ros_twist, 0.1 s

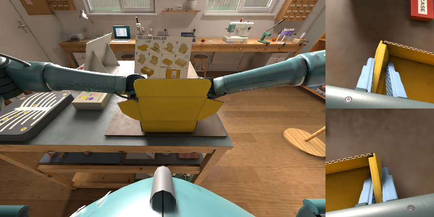R 523 -136 40, 52 0 -86, 2 -100 1, 9. L 513 83 58, 52 1 -85, 3 -100 1, 20. Base. Head 0 42. Camera 113 0 408, 74 0 -67, 0 -100 0

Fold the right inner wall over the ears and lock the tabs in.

right_twist: {linear: {x: 0.000, y: 0.000, z: 0.000}, angular: {x: 0.00, y: 0.00, z: 0.00}}
right_gripper: {position: 0.000}
left_twist: {linear: {x: -0.001, y: -0.004, z: 0.013}, angular: {x: 0.00, y: 0.00, z: 0.00}}
left_gripper: {position: 0.008}
cmd_vel: {linear: {x: 0.000, y: 0.000}, angular: {z: 0.00}}
head: {pan: 0.00, tilt: 0.00}
